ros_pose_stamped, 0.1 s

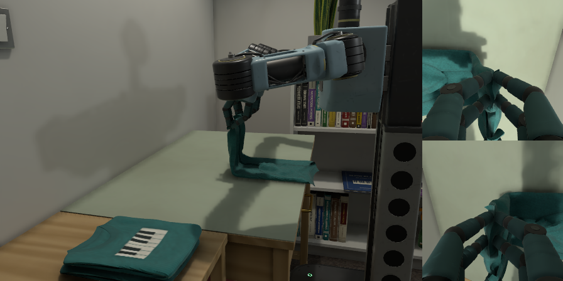R 391 -63 182, 37 0 -93, -93 1 -37, 0, tips 19 -6 132, 19 9 132, -19 6 130, -19 -12 131. L 392 71 182, 37 0 -93, 93 2 37, 0, tips 19 8 132, 19 -8 132, -19 -8 131, -19 8 132. Base. Camera 100 1180 413, 31 -92 -25, -95 -31 -3
right_pose: {position: {x: 0.3914, y: -0.0635, z: 0.1821}, orientation: {x: -0.692, y: 0.698, z: -0.132, w: 0.131}}
right_gripper: {position: 0.0000}
right_thumb: {thumb_x: 0.0189, thumb_y: -0.0059, thumb_z: 0.1322}
right_index: {index_x: 0.0186, index_y: 0.0094, index_z: 0.1321}
right_middle: {middle_x: -0.0186, middle_y: 0.0065, middle_z: 0.1301}
right_ring: {ring_x: -0.0186, ring_y: -0.0120, ring_z: 0.1315}
left_pose: {position: {x: 0.3917, y: 0.0711, z: 0.1817}, orientation: {x: 0.689, y: 0.700, z: 0.130, w: 0.135}}
left_gripper: {position: 0.0000}
left_thumb: {thumb_x: 0.0187, thumb_y: 0.0078, thumb_z: 0.1316}
left_index: {index_x: 0.0186, index_y: -0.0076, index_z: 0.1319}
left_middle: {middle_x: -0.0186, middle_y: -0.0084, middle_z: 0.1309}
left_ring: {ring_x: -0.0186, ring_y: 0.0084, ring_z: 0.1324}
base: {forward: 0.0000, left: 0.0000, turn_left: 0.000}

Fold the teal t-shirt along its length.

right_pose: {position: {x: 0.3701, y: -0.0618, z: 0.1922}, orientation: {x: -0.687, y: 0.697, z: -0.146, w: 0.146}}
right_thumb: {thumb_x: 0.0187, thumb_y: 0.0248, thumb_z: 0.1113}
right_index: {index_x: 0.0186, index_y: -0.0322, index_z: 0.0994}
right_middle: {middle_x: -0.0186, middle_y: -0.0293, middle_z: 0.1020}
right_ring: {ring_x: -0.0186, ring_y: 0.0284, ring_z: 0.1024}
left_pose: {position: {x: 0.3721, y: 0.0723, z: 0.1913}, orientation: {x: 0.690, y: 0.693, z: 0.145, w: 0.149}}
left_thumb: {thumb_x: 0.0187, thumb_y: -0.0219, thumb_z: 0.1127}
left_index: {index_x: 0.0186, index_y: 0.0339, index_z: 0.0990}
left_middle: {middle_x: -0.0186, middle_y: 0.0296, middle_z: 0.1015}
left_ring: {ring_x: -0.0186, ring_y: -0.0332, ring_z: 0.0995}
base: {forward: 0.0000, left: -0.0001, turn_left: 0.000}
